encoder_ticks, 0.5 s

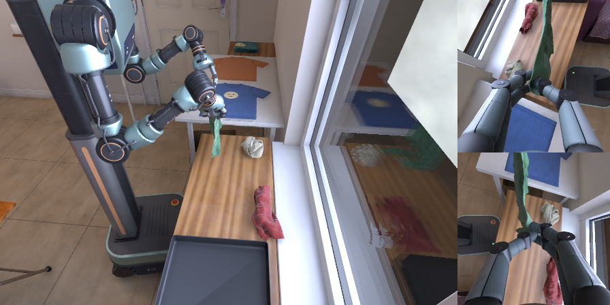R joints -5 7 132 43 -103 18, 400 -119 316, 24 57 -78, 96 -5 26, 0, tips 0 -1 143, 12 1 146, -12 4 147. L joints -7 6 131 42 -101 19, 399 114 305, 25 -59 -77, -97 -9 -24, 0, tips 0 4 145, 12 -3 147, -12 -3 146. Torso joints 826. Base. Camera 328 -932 846, 11 74 -66, 99 -14 1
1990,2124,3549,2532,875,2258,0,0,-1,143,12,1,146,-12,4,147,1969,2113,3537,2525,904,2264,0,0,4,145,12,-3,147,-12,-3,146,826,0,0,2048

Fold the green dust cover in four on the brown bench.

1986,2122,3546,2526,879,2273,0,0,24,126,12,-22,132,-12,-22,132,1983,2113,3549,2514,876,2271,0,0,-22,129,12,19,135,-12,18,135,826,0,0,2048
